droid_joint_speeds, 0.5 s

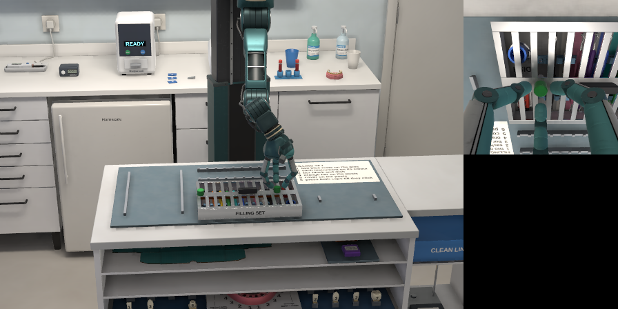R joints 17 44 70 35 -93 124, 620 -101 85, 0 0 -100, -68 -74 0, 31, tips 0 -24 152, 21 12 152, -21 12 153. Torso joints 698. Base. Camera 2624 -856 1139, -87 26 -41, 29 96 0

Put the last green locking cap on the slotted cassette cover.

[0.00, 0.00, 0.00, 0.00, 0.00, 0.00, 0.90, 0.000, 0.019, 0.000, -0.014, -0.008, 0.001, 0.016, -0.009, 0.002, 0.000, 0.000, 0.000, 0.000]
